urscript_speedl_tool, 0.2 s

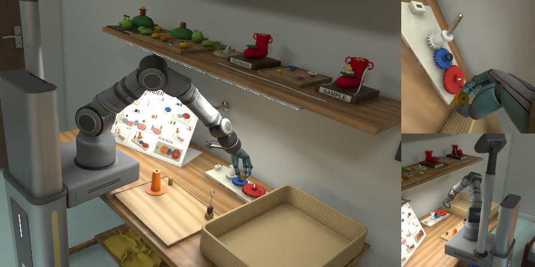R 226 691 1205, 18 92 -36, 76 10 64, 21, tips 12 23 104, 21 57 105, 5 56 105. Base. Camera 811, 4 41 91, 99 -10 0

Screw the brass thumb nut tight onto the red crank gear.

speedl(in_tool([-0.007, 0.150, 0.025, -0.18, 0.69, 0.01]), a=5)
rq_move(236)
set_thumb([0.000, 0.000, 0.000])
set_index([0.000, 0.000, 0.000])
set_middle([0.000, 0.000, 0.000])
set_base([0.000, 0.000, 0.00])
